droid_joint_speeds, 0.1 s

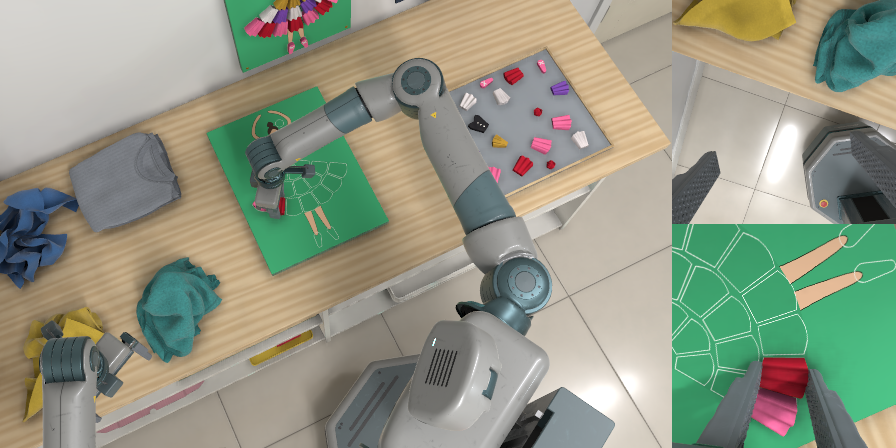R joints 97 35 -109 97 -87 74 -146, 628 -195 837, 0 0 -100, -45 89 0, 43. L joints 123 52 -104 103 -68 98 -130, 561 324 1104, 0 0 -100, 0 -100 0, 128. Torso joints 643. Base. Camera 118 228 2479, 21 -27 -94, -81 -59 -1

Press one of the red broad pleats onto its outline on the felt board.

[0.00, 0.00, 0.00, 0.00, 0.00, 0.00, 0.00, 0.71, 0.00, 0.00, 0.00, 0.00, 0.00, 0.00, 0.00, 0.00, 0.000, 0.000, 0.000, 0.00]
